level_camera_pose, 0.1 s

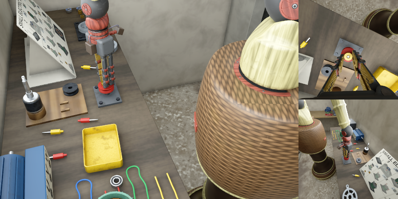R -165 618 798, -1 100 -1, 69 0 -72, 29. Camera 699, 0 67 74, 100 1 0
R459654450499600499569500428029

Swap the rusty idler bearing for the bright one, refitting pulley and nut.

R459655450500600500595500470021
